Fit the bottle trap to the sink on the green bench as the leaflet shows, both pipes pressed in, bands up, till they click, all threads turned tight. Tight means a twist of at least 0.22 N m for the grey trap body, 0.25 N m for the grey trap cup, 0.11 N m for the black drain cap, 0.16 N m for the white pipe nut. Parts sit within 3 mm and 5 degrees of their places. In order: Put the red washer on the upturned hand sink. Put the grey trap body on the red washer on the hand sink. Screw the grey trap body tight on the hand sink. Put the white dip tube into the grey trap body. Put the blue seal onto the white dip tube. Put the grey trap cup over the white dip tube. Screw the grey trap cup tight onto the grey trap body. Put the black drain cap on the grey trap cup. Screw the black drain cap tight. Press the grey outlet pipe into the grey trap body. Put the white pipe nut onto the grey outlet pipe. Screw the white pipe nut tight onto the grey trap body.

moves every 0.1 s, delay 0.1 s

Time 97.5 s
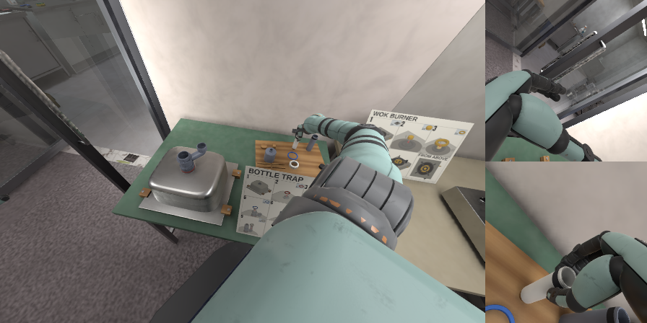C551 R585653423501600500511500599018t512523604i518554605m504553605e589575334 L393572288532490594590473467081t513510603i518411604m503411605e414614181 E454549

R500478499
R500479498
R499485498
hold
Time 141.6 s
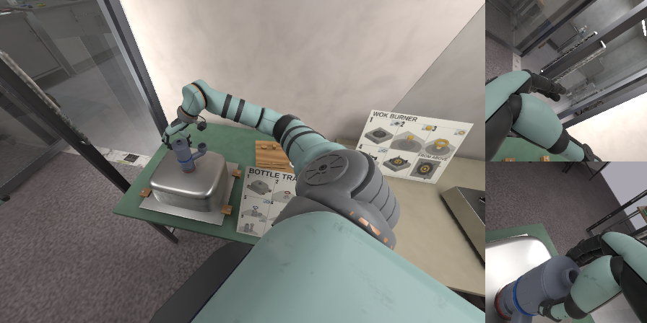C551 R449610359501600500400501499052t513508605i517572605m504572605e541584350 L393572288532490594590473467081t513510603i518411604m503411605e414615181 E454549

R500501500500530501500
R501501499500511501500
hold
R501500500
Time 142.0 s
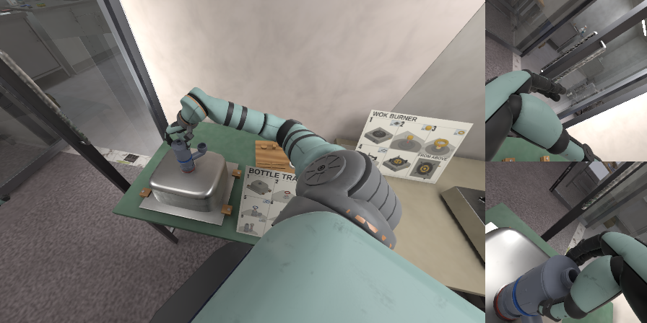C551 R448611359500600499403500526052t513507605i517572605m504572605e542585349 L393572288532490594590473467081t513510603i518411604m503411605e414615181 E454549

Rt501514499i500491500m500494500
R501501500t500505500i500497500m500498500
Rt500499500i500501500m500501500
Rt500499500i500501500m500501500
Rt500499500i500502500m500502500
Rt500498500i500502500m500503500
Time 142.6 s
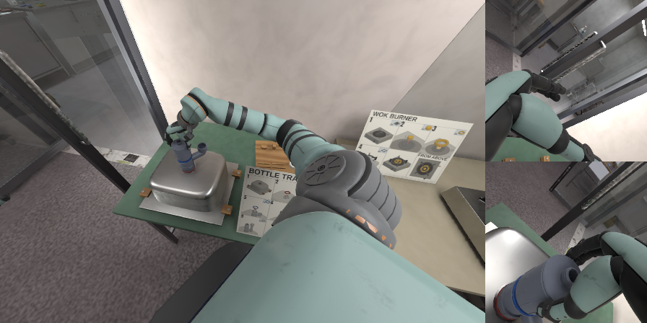C551 R448611359500600499403500526056t514505605i518574605m504574605e542586349 L393572288532490594590473467081t513510603i518411604m503411605e414615181 E454549

Rt500494500i500505500m500506500
Rt499492500i500506500
Rt499495500i500504500
hold
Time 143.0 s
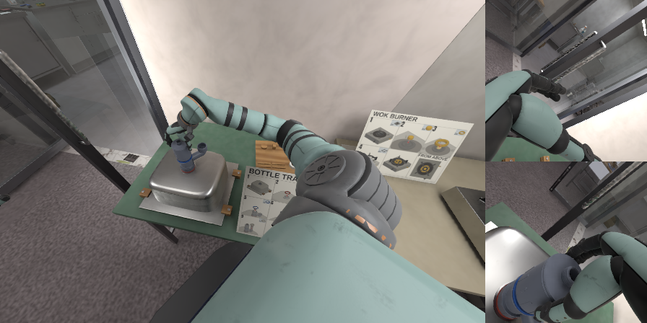C551 R448611359500600499403500526068t513499605i518579605m504579605e542586349 L393572288532490594590473467081t513510603i518411604m503411605e415615181 E454549

R501498499500496500500
R501498499500476499500
R501499499500455499500
R501498499500446500500
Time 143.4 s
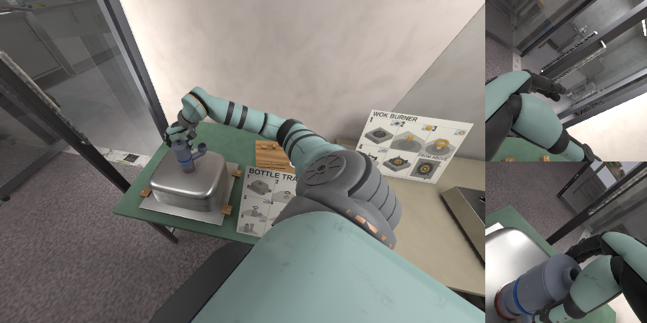C551 R449611359501600500400501501069t513498605i518580605m504580605e541583350 L393572288532490594590473467081t513510603i518411604m503411605e414615181 E454549

R501497500500444501500
R500497500500443501500e464477507
R500496499500442500500
R500496498500443500500
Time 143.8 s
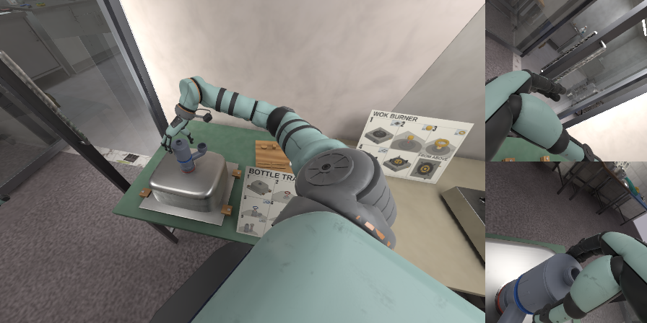C551 R449611358500600501433501425069t513498605i518580605m504580605e527572353 L393572287532490594590473467081t513510603i518411604m503411605e414615181 E454549

R501496498500443500500
R501496499500443500500
R501496499500443499500
R501496499501443499500
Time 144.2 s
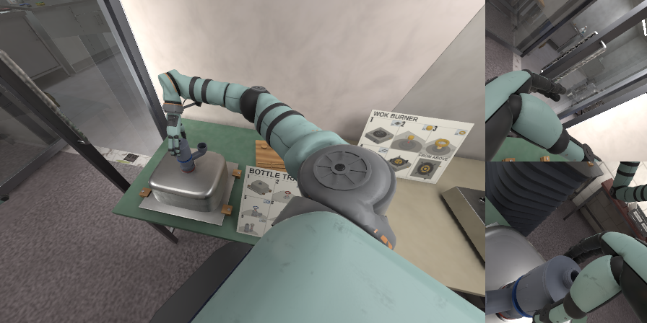C551 R449611359499600500514500401069t513498605i518580605m504580605e505558349 L393572287532490594590473467081t513510603i518411604m503411605e415615181 E454549

R501496500501443500500
R501497500501443500500
R501497500502443499500
R501497500502443499500
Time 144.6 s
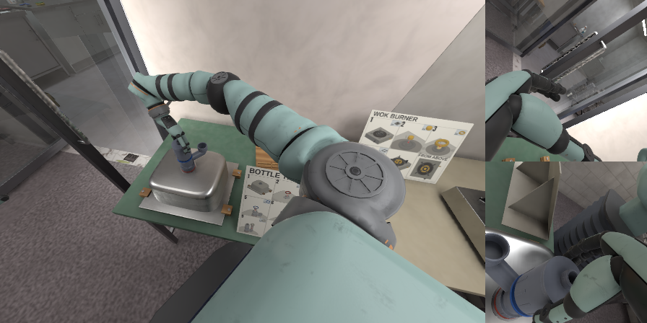C551 R449610359498600499584501446069t513498605i518580605m504580605e493548341 L393572287532490594590473467081t513510603i518411604m503411605e415615181 E454549

R501498500501443499500
R501499500500443499500e508482503
R501499500500443500500
R501498500501444500500
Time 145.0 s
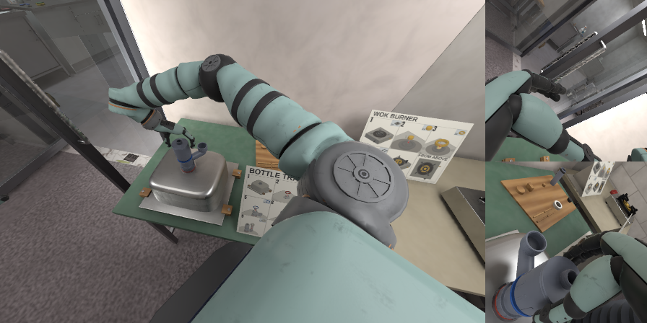C551 R449610359500600499595500530069t513498605i518580605m504580605e496539343 L393572287532490594590473467081t513510603i518411604m503411605e415615181 E454549

R501498500501444500500e523487512
R500498499500444500500
R500499499499444500500
R501499499499445500500
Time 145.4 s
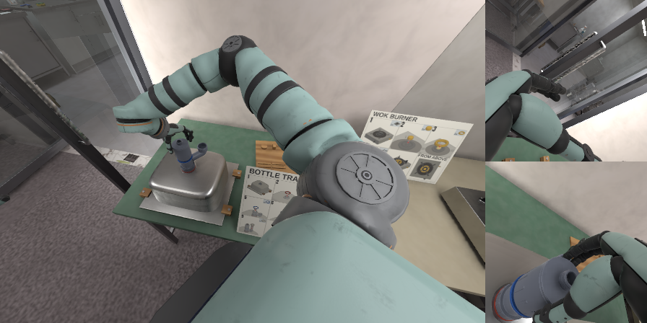C551 R448610360501600500539500592069t513498605i518580605m504580605e507533349 L393572288532490594590473467081t513510603i518411604m503411605e415615181 E454549

R501498499500449501500
R501498499500468501500
hold
hold
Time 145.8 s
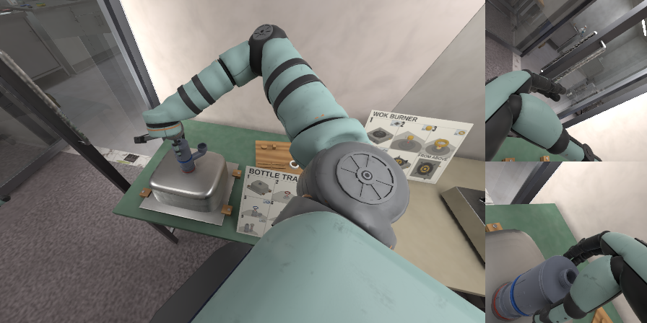C551 R448610359501600500479500598069t513498605i518580605m504580605e517532352 L393572288532490594590473467081t513510603i518411604m503411605e414615181 E454549

hold
hold
Rt500502500i500497500m500497500
Rt500508500i500491500m500492500
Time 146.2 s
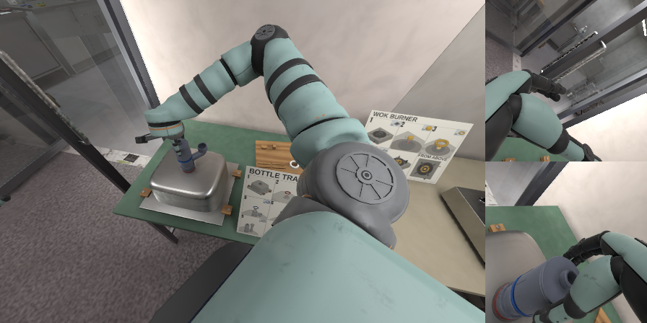C551 R448610359501600500480500598069t513498605i518580605m504580605e518532352 L393572288532490594590473467081t513510603i518411604m503411605e415615181 E454549

Rt500512500i500488500m500488500
Rt500511500i500494500m500493500
Rt500498500i501500500m500495500
Rt500505500i500496500m500499500
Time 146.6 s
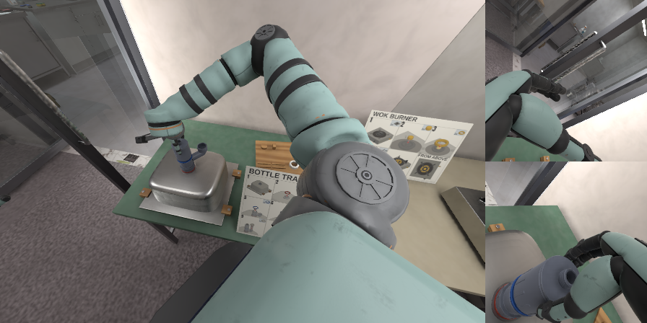C551 R448610359501600500480500598054t513504605i518571605m504571605e518532352 L393572288532490594590473467081t513510603i518411604m503411605e415615181 E454549

Rt501513500i500491500m500497500
Rt501520498i499488499m500495499
R501499499500503500500
R501499500500522500500t501519498i499488499m500493499
R501499501500543500500
R501499500500553500500m500494499
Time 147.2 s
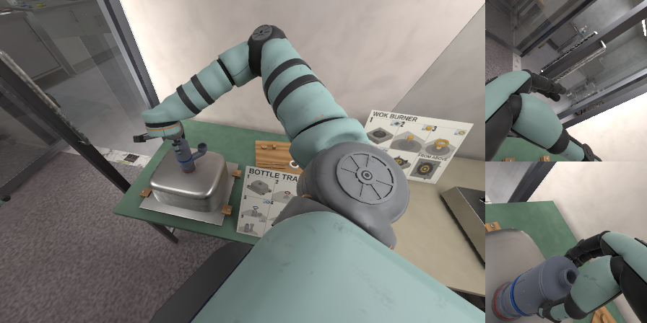C551 R448610359500600500503500600052t513505604i518570605m504570605e510532350 L393572288532490594590473467081t513510603i518411604m503411605e414615181 E454549

R501499500500556500500
R502499500500557500500
R502499500500557500500e472518487
R502499500500557500500
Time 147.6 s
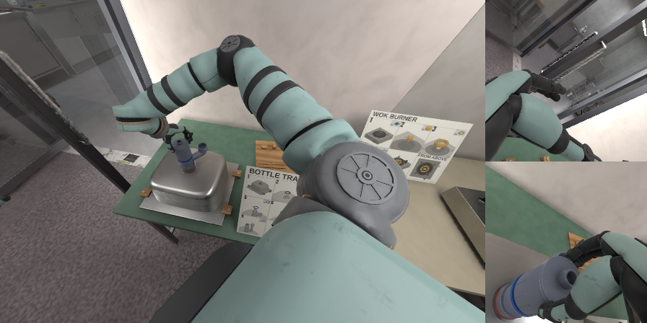C551 R449610360500600499577500564052t512505604i518570605m503570605e497538344 L393572288532490594590473467081t513510603i518411604m503411605e415615181 E454549

R502499499500557500500
R502499499501557500500t503519499
R502499499500557500500
R502499499500556500500
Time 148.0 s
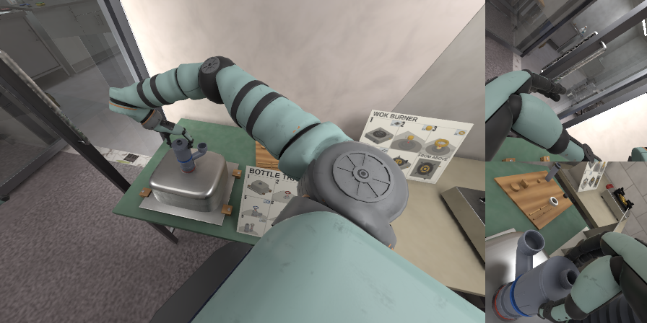C551 R449610359500600500598500481052t512506605i518570605m503570605e491546340 L393572287532490594590473467081t513510603i518411604m503411605e415615181 E454549

R502499499500556500500
R502499499500556501500e522523516
R502500499500556501500
R502500499500556500500
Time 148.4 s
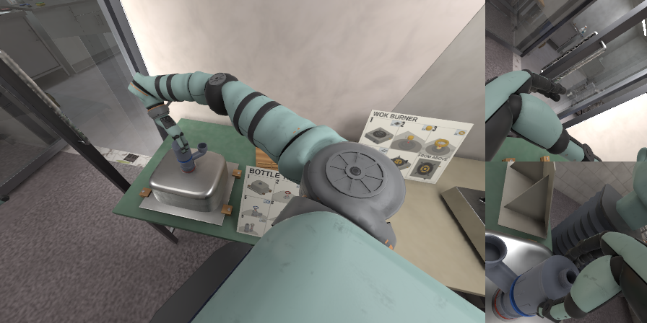C551 R449610359500600500550500413052t513506605i518571605m503570605e500555347 L393572287532490594590473467081t513510603i518411604m503411605e415615181 E454549

R502500499500556500500
R501500499500557501500
R501499499501557501500
R501499499501557501500e551537501
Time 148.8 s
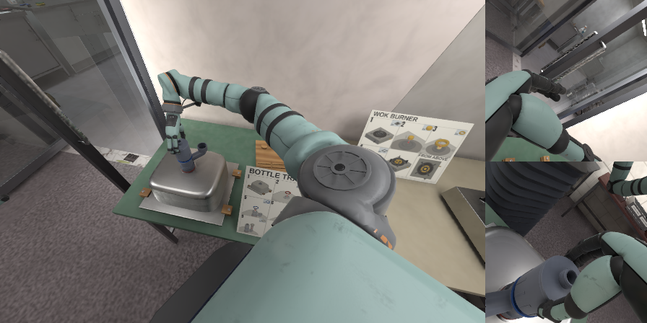C551 R449611358501600500466501406052t512506605i518570605m503570605e522568353 L393572287532490594590473467081t513510603i518411604m503411605e415615181 E454549

R501499500500557502500
R501499500501557502500
R500499499501557501500
R500499499501555501500
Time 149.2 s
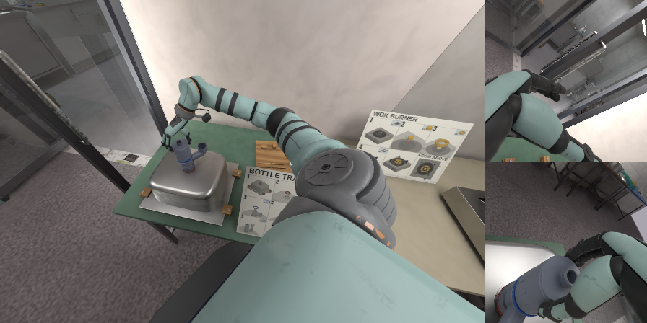C551 R449611359502600500406502465052t512506605i518571605m503571605e539581351 L393572287532490594590473467081t513510603i518411604m503411605e415615181 E454549

R500499500501549502500
R500499499501530502500
R500498499501511501500
hold
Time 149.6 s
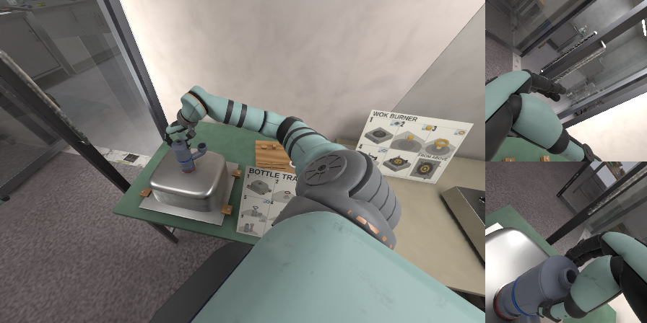C551 R448611359500600499403500523052t513506605i518571605m503571605e542584350 L393572288532490594590473467081t513510603i518411604m503411605e414615181 E454549

hold
Rt502514499i499490499m500495499
Rt500505500i500497500m500498500
Rt500499500i500501500m500501500
Rt500499500m500502500
Rt500499500i500502500m500502500
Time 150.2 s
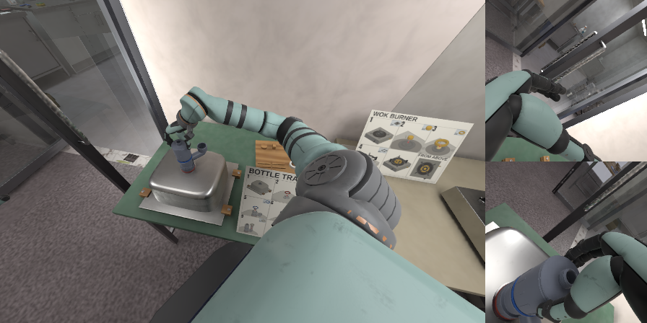C551 R448611359500600500403500523057t513503605i518573605m503572605e542584350 L393572288532490594590473467081t513510603i518411604m503411605e414615181 E454549

Rt500498500i500503500m500503500
R501499499t500495500i500507500m500507500
Rt500494500m500507500
Rt500497500
hold
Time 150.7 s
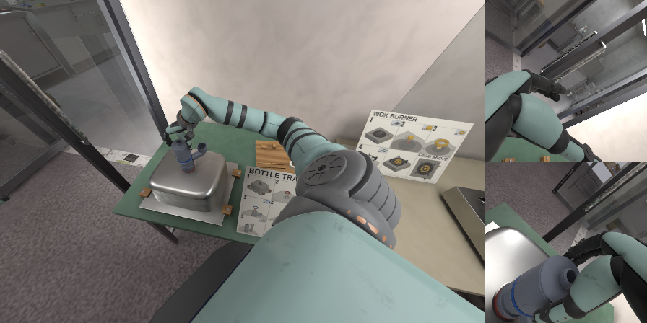C551 R448611359500600500403500523069t513498605i518579605m503579605e542584350 L393572288532490594590473467081t513510603i518411604m503411605e415615181 E454549

R501498499501496500500i500501500
R501499498501476500500
R501499498500455499500e491492504
R501499500499446500500
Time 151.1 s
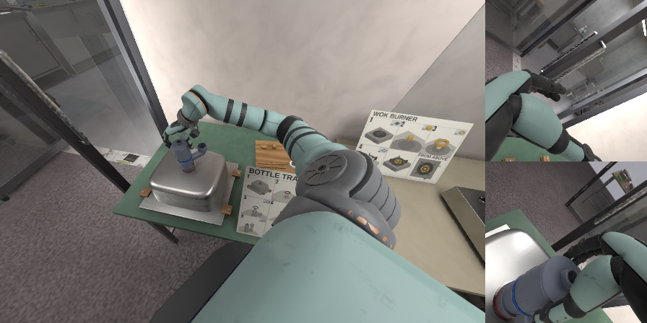C551 R448611359501600501401501488069t513498605i518580605m503580605e541582351 L393572288532490594590473467081t513510603i518411604m503411605e414615181 E454549

R501498500499444500500
R501497499500443500500
R501497498500443501500
R501498498499443500500
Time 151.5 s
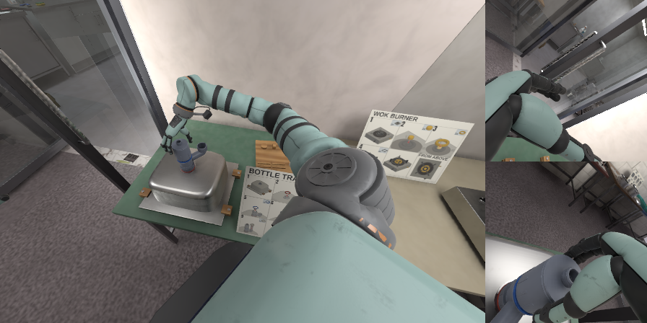C551 R449611358500600501444501417069t513498605i518580605m503580605e527571353 L393572287532490594590473467081t513510603i518411604m503411605e415615181 E454549

R501498499500443500500
R501497499500443500500
R501496499501444499500
R501496500501444499500
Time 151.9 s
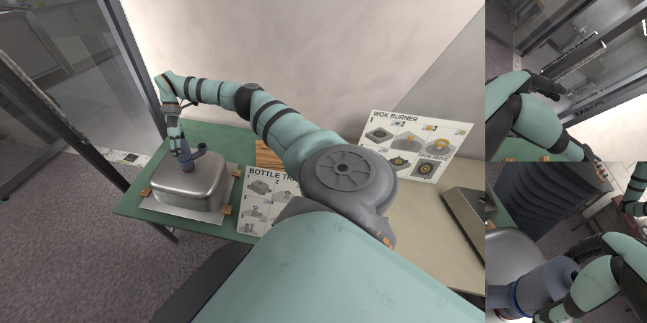C551 R449611359499600500526500403069t513498605i518580605m503580605e505557348 L393572287532490594590473467081t513510603i518411604m503411605e415615181 E454549

R501496500501443500500
R500496500501443500500
R501498500501443499500
R502498500501443499500
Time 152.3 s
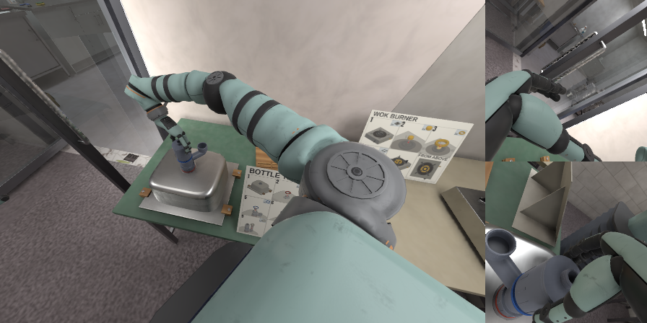C551 R449611359499600499590501457069t513498605i518580605m503580605e492548341 L393572287532490594590473467081t513510603i518411604m503411605e415615181 E454549

R502498500501443499500
R501498500501443500500e509482505
R501499500501444500500
R500498500501445500500
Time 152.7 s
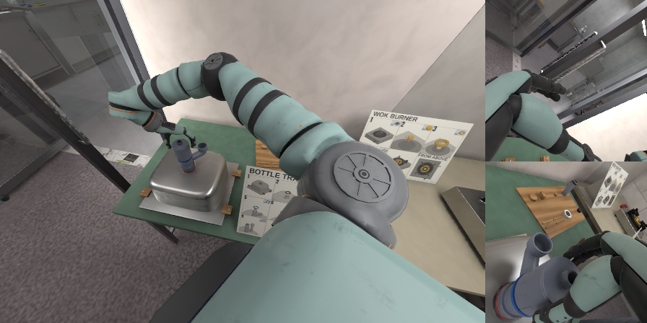C551 R449611360500600500591500541069t513498605i518580605m503580605e496539343 L393572287532490594590473467081t513510603i518411604m503411605e415615181 E454549

R500498499500445500500
R500498499500444500500e529489514
R501499499500444500500
R501499499500445500500
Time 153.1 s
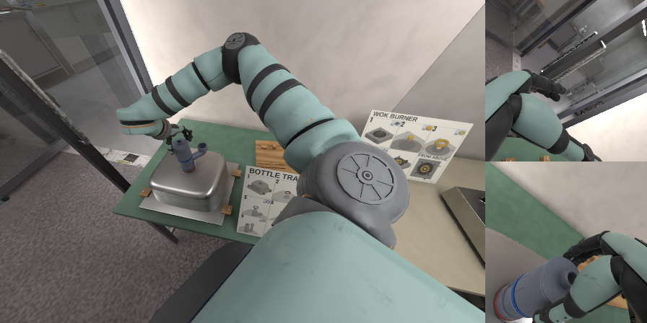C551 R448611359501600500528500596069t513498605i518580605m503580605e507533349 L393572287532490594590473467081t513510603i518411604m503411605e415615181 E454549

R501498499499450500500
R501498499499469501500
R501499500500490501500
hold
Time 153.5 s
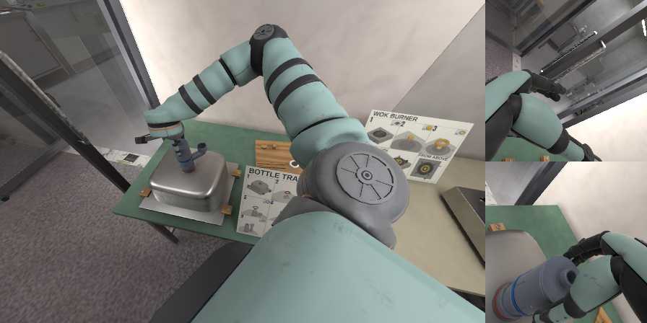C551 R448611359500600500479500598069t513498605i518580605m503580605e517532352 L393572287532490594590473467081t513510603i518411604m503411605e414615181 E454549

hold
hold
hold
Rt500505500i500495500m500494500
